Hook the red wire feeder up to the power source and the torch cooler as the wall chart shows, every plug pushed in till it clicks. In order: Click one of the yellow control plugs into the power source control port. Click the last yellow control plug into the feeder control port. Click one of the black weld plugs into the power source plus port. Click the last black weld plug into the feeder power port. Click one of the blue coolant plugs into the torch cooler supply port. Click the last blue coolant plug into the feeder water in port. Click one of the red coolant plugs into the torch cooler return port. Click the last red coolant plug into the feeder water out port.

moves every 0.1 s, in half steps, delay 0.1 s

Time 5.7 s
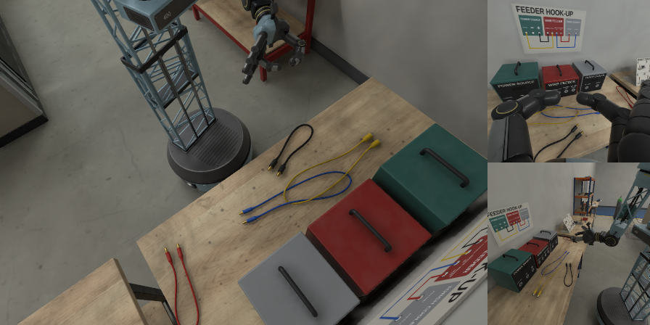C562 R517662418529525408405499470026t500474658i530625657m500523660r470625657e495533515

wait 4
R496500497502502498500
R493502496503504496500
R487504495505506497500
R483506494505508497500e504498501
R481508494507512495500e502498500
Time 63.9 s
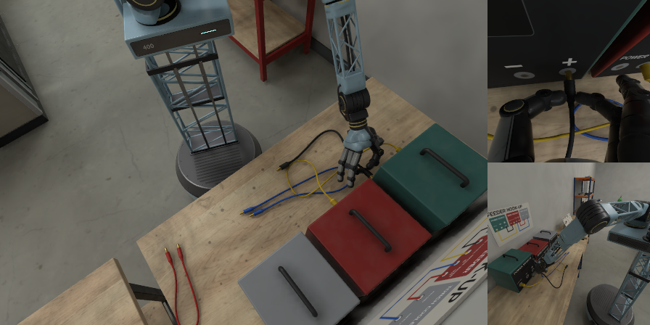C562 R591754371523577440410493457013t500484658i530594677m500521661r470595676e540609475

R498490481e501512515
R500494478
R504498480t500513493m500475484
R503496484
R504496482
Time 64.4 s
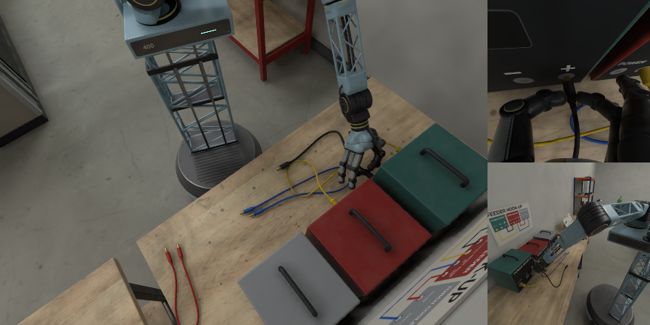C562 R592752369523577440410493457014t500485657i530594677m500522662r470595676e540611476

R504496482
R504496482
R504496480
R504496478
R504496478
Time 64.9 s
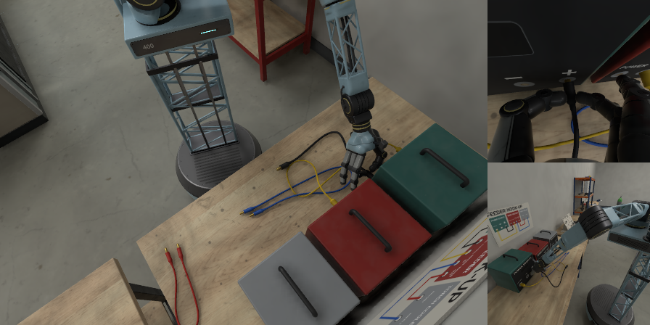C562 R593752368523577440410494458014t500485657i530594677m500522662r470595676e540614479

R502500482
Rt500510496m500488495
R496504501t500509497i500500499m500489496
R493504507
R493506505t500510496m500487494
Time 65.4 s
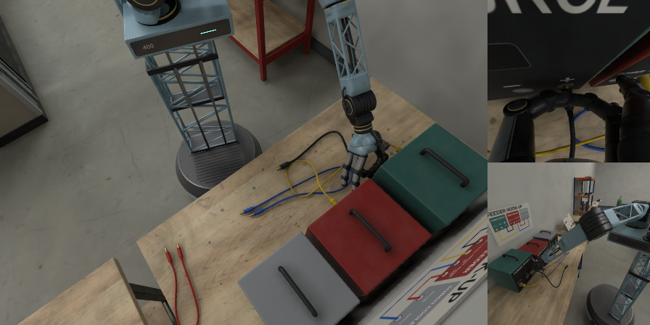C562 R594751365522576440409493458000t500491654i530594676m500509655r470595676e540616480

Rt500510495i500501500m500486493
Rt500496503i500509496m500505505r500508496
R500500500t500499503i500530481m500502505r500530480
Rt500498503m500501504r500529481
Rm500498502
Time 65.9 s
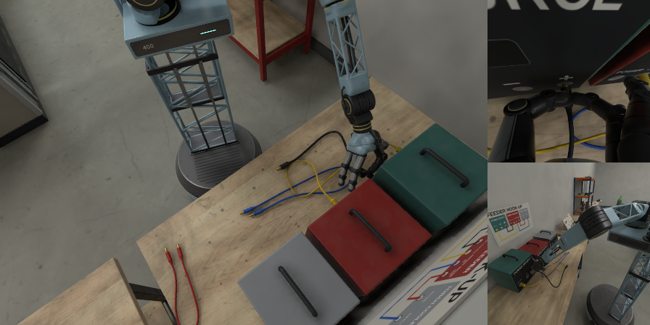C562 R593751366522577440409493458000t500491656i530612667m500512659r470612667e540614479

Rt500499502m500496500
Rt500498501m500499499r500501499
Rt500503498i500497503m500491494r500497502
Rt500509495i500493505m500483489r500494505
Rt500511493i500493506m500480486r500493506
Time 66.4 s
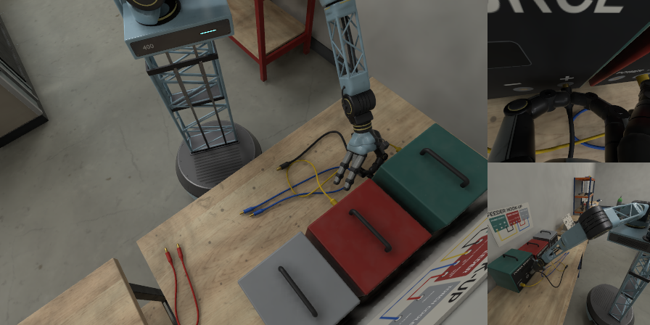C562 R593751366522577440410493458000t500491656i530623658m500510659r470623659e540615479

Rt500507496i500492506m500486491r500492506
Rt500503498i500492506m500493495r500492506
Rt500500499m500496497
R500498500t500495501i500501500m500501499r500501500
R500496502t500487503i500509494m500510501r500508494
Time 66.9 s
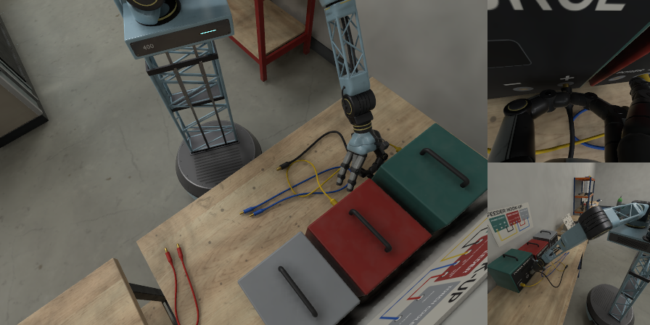C562 R593751366522577440410493458000t500491655i530611667m500510658r470613667e540615479

R497494504t500483503i500512490m500515502r500511491
R493496507t500486502i500509492r500506495
R490498508m500507501r500505496
R492500511t500497500m500502500r500505496
R493504513
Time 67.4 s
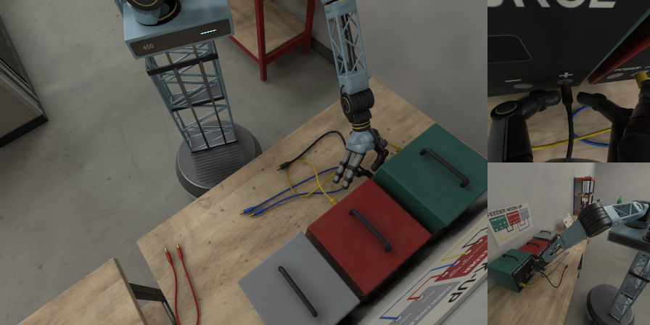C562 R592750367522576440409493458026t500475658i530624657m500524660r470622660e540612478

R492506511t500501500m500499500
R493514505
R496518499
R498518500m500499500
R500510500t500501500m500499500
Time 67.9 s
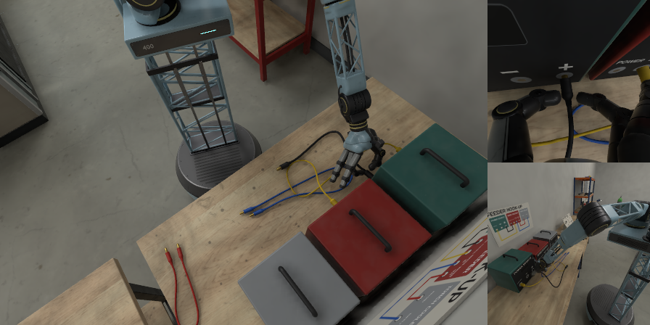C562 R591753369522577440410493458025t500475658i530624657m500523660r470625657e540611477

R500506500
hold
hold
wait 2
Rt500503500m500496500
Rt500504500m500495500
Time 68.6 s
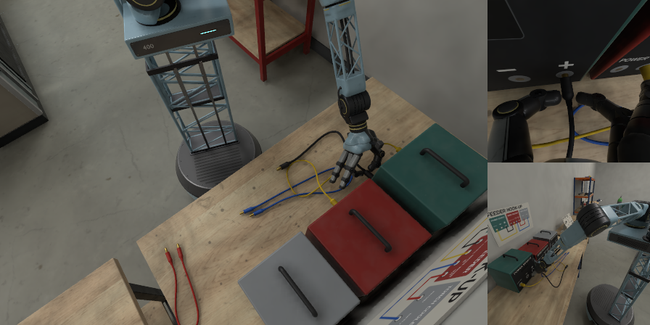C562 R591754369522577440410493458023t500476658i530624657m500522660r470625657e540612476

Rt500504500m500495500
Rt500504500m500495500
Rt500501499i500499501m500496498r500499501
Rt500506496i500495505m500488493r500495504
Rt500511493i500493506m500480488r500493506
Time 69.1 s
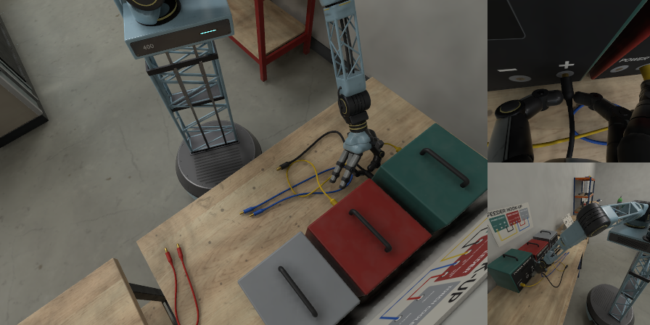C562 R591754369522577440410493458016t500478658i530624657m500518660r470624657e540612476

Rt500513492i500493506m500479487r500493506
Rt500514492i500492506m500478487r500492506
Ri500492506r500492506
Ri500492506r500492506
Ri500492505r500492505
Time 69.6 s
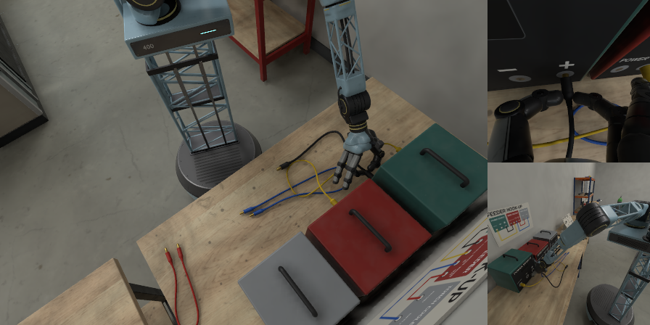C562 R591754369523577440410493458015t500479658i530613666m500517660r470613667e540612475

Ri500492505r500492505
R498498500
R498496502i500493504r500494503
R500494500
R500494498t500515492r500495502
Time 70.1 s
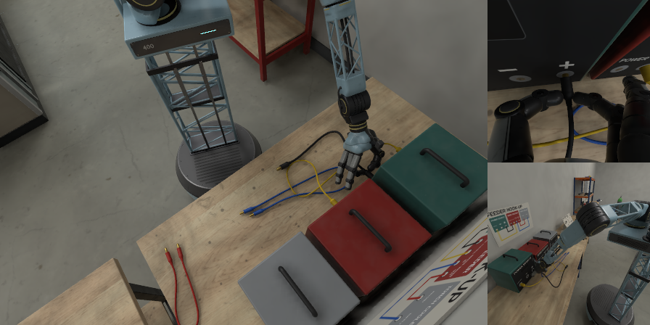C562 R591754369523577440410493458015t500479658i530602673m500517660r470602673e540611475

R503494495i500497501r500495502
R504496491
R507496487i500497501r500496502
R508496483i500496501
R509498484
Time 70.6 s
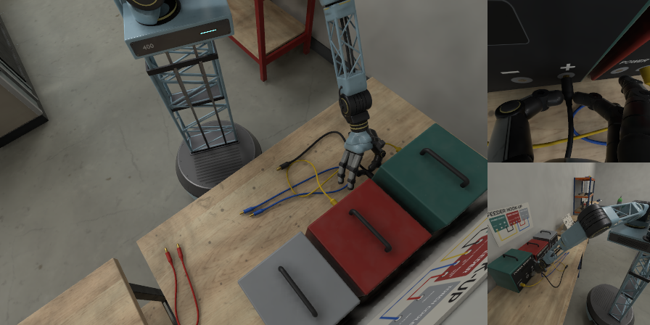C562 R592754369522577440410493458014t500479658i530597675m500517660r470596676e540613477

R508498481
R508500481
R506500483
hold
R500500492
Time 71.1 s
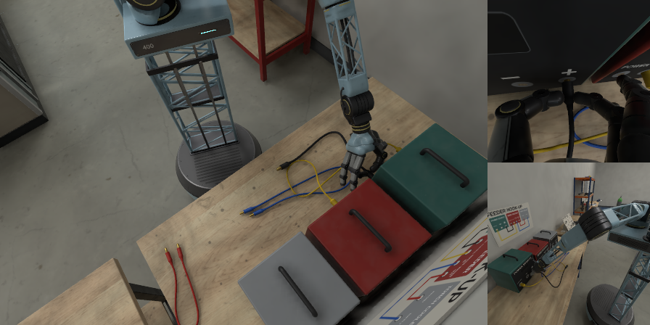C562 R593753367523577440410493458014t500480657i530594676m500518660r470595676e540616479

R495500497
R496500499
R496500499
hold
hold
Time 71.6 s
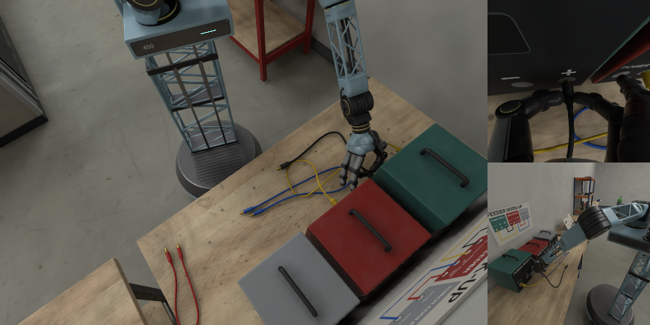C562 R593753367523576440410493458014t500480657i530594676m500517661r470595676e540615478

Rt500509496m500483491
Rt500503499m500495498
R496500497500502500500t500499500m500501500
hold
Rt500499500
R498500500t500499500m500502500
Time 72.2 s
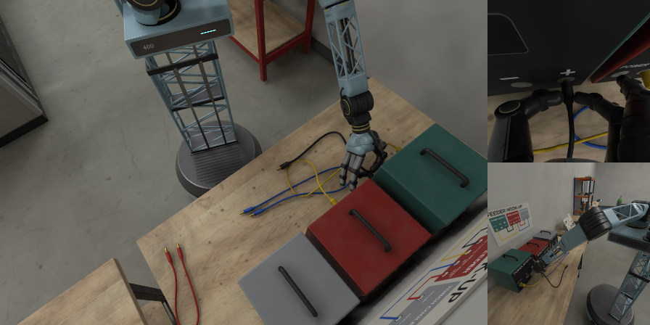C562 R593753367522576440409493458016t500479657i530594676m500518661r470595676e540616479

Rt500497500i500502499m500504500r500502499
R496502501t500497500m500503500
R484510501502498500500i500507497r500507497
R481510502502496498500t500499500i500517491r500516491
R491496504501492496500t500501500i500519489r500517490e479404355
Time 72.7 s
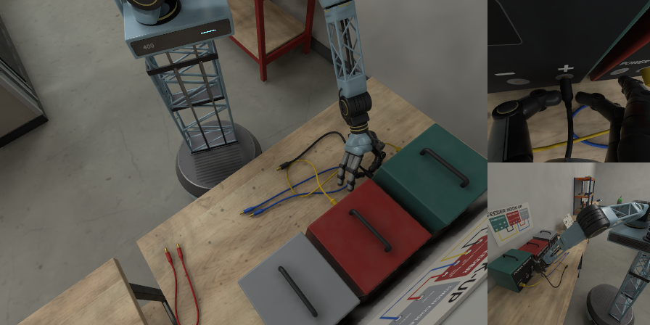C562 R591755368523577440410493458023t500475658i530599674m500521661r470599675e540613476

R491494513501488496500t500503500r500515490e473424370
R492494519503486495500i500507495e470438386
R492498519505488495500t500504499i500503498r500504497e476460418
R493498513503490495500t500502500e480474437
Rt500501500e487484463
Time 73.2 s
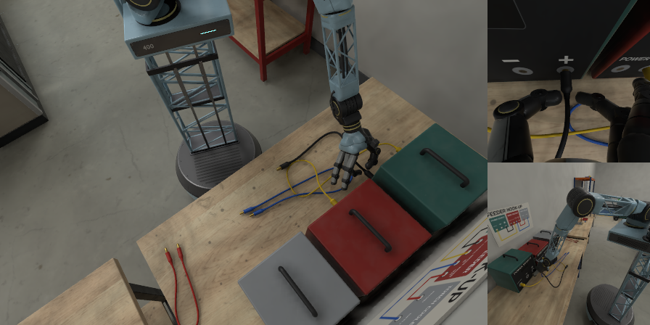C562 R589754371530577443414497449021t500477658i530616664m500522661r470616664e535597448

Rt500499500i500504497m500500499r500504497
Ri500506495r500506495
Ri500506495r500507495
Ri500505496r500505496
R500500502t500503500m500496500r500503497
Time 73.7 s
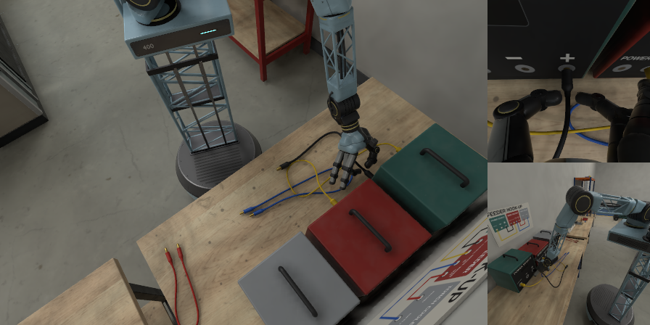C562 R589754372532576444415498448021t500477658i530622659m500521660r470623659e533595444

R502502502t500505500m500495500
hold
Rt500504500m500495500
Rt500503500m500495500
Rt500503500m500495500
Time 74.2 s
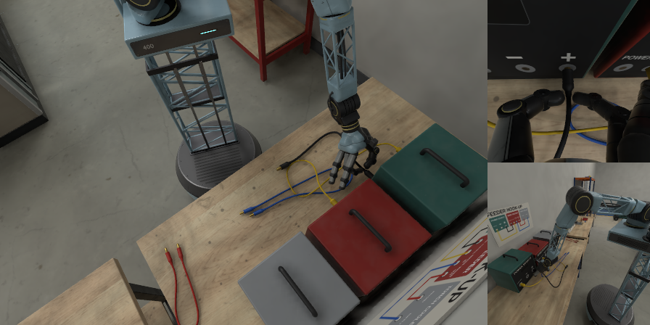C562 R589754372532576444415498448011t500482658i530624657m500516660r470624657e533595444

Rt500504500m500495500
Rt500504500m500495500
Rt500504500m500501500
Rt500502498m500495497r500499501
Rt500503498i500496503m500493497r500498502
Ri500495504m500493497r500497503
Rt500503498i500494505r500496504
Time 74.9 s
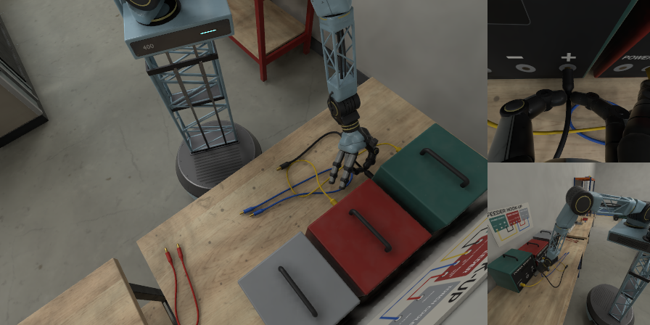C562 R589754372532576444415498448004t500485658i530623658m500512660r470624657e533595444

Ri500495504m500493497r500495504
Rt500504497i500495504m500492496r500493505
Rt500505497i500496503m500491495r500494505
Ri500496503r500495504
Rt500506497i500496503m500490495r500496503
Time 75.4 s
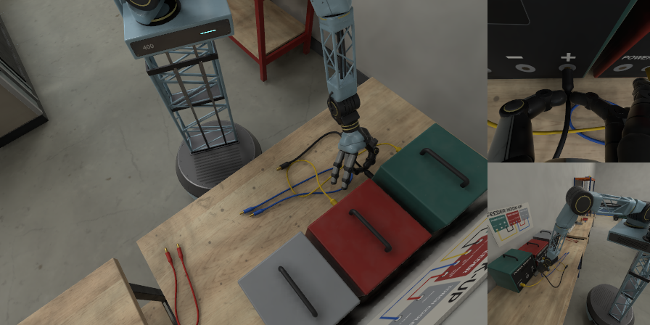C562 R589754372532576444415498448004t500484658i530616664m500512660r470616664e533595444

hold
Rt500507496i500497502m500488494r500497502
R503500496i500497502m500487493r500497502
R506500491
R508498489t500508495i500497502m500486492r500497502
R509498486t500509495i500497502m500485492r500497502
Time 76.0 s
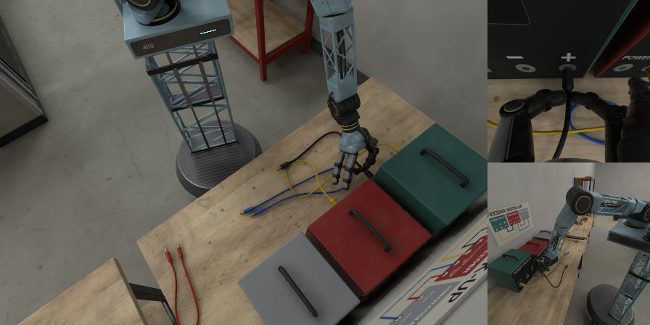C562 R589754372532577444415498448004t500484658i530610668m500512660r470610668e533595444

R511500484i500496502m500484491r500496502
R509500484
R510500482t500510495i500497502m500483490r500497502
R510500480t500510494i500498501m500482489r500498501
R511500478i500497502m500481489r500497502
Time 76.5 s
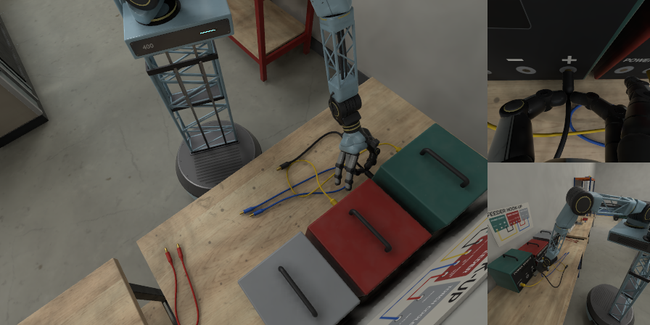C562 R590754371532577445415498448004t500485658i530606671m500512661r470606671e533596444

R513500476
Rt500511494i500497502m500479488r500497502
hold
Rt500512494i500497502m500478487r500497502
hold
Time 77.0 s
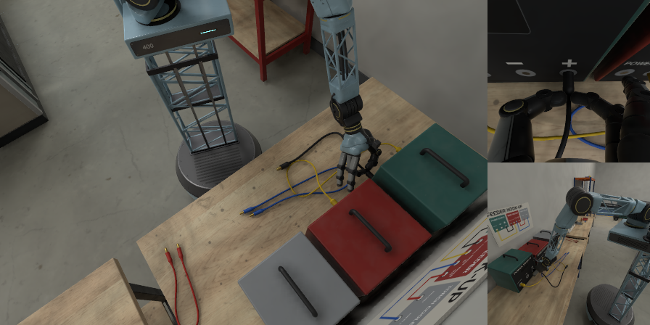C562 R591754370532577445415498447004t500485657i530602673m500513660r470602673e533596444

R507500485t500513493i500498501m500477486r500497501
R504500489m500476485
R501500496e500498502
R498500500i500498501r500497501e500498502
R498500500e501500504
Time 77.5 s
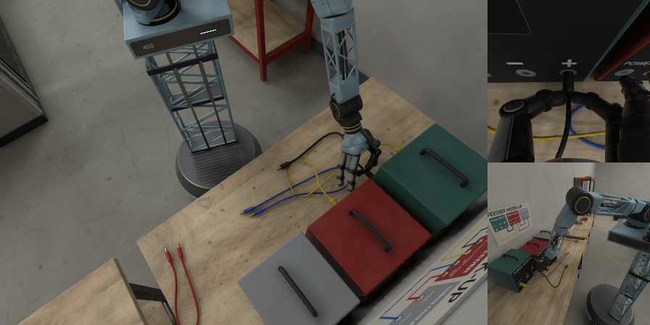C562 R591754370532576444415498448004t500485657i530599675m500512661r470598675e533596444

Re500498502
hold
hold
R496500501
R495502505
R495502505
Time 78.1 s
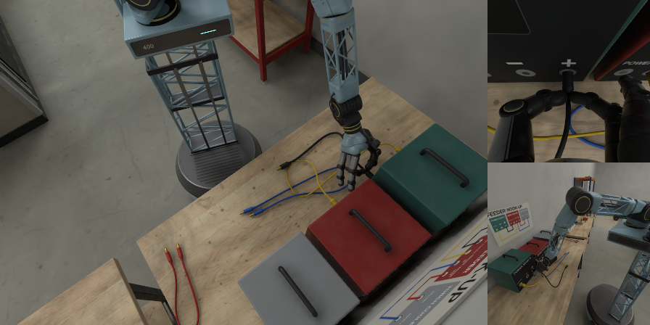C562 R591754370532576444415498448004t500485658i530598675m500512661r470596676e533596444

Rt500515491i500498500m500476483r500499501
R495502505502500500500
hold
Ri500499501
R495502503t500513492i500502499m500479485r500503499
R496500499t500504496i500513493m500491492r500514492
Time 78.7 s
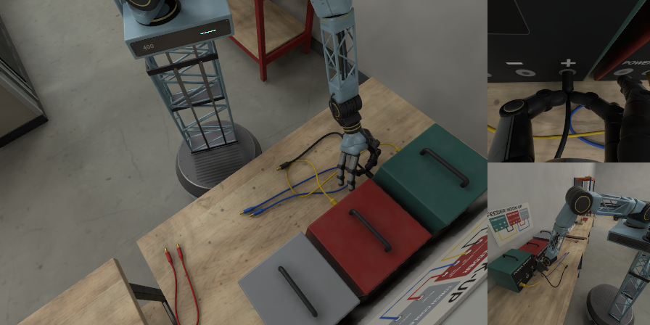C562 R590754370533577444415499448004t500485658i530596676m500512661r470595676e533595443

Rt500494499i500524485m500506498r500522487
Rt500490500m500512499r500519488
Rt500489501i500515489m500514501r500516489
Rt500493501i500509493m500509501r500511491
R500496502t500497500i500506495m500503500
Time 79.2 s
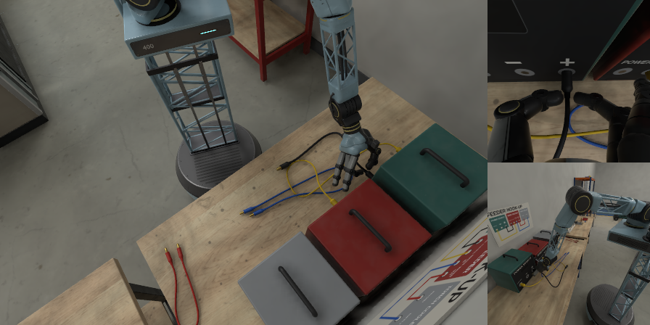C562 R590754370532577445415498448020t500477658i530619662m500521660r470617663e533595443

R498492502
R494482507r500501499e498482508
R489468512e496466511
R474452519499506496500e491446514
R450444527500518492500e487434516
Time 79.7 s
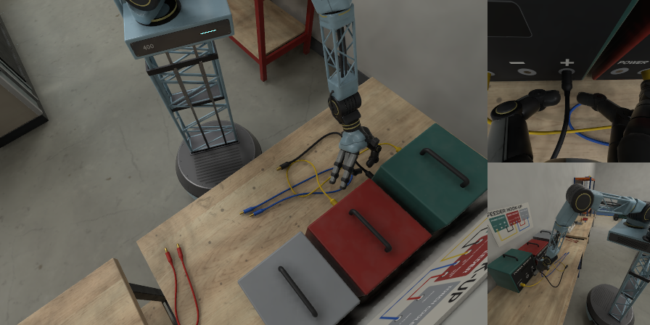C562 R589751372533577445415498448026t500474658i530624657m500524660r470624657e533592444

R430450531500530488500e489442522
R423468527499540485500e496462530
R424488523497548487500e506488540
R427500520494552489500e511502545
R431504517494554491500e514512544
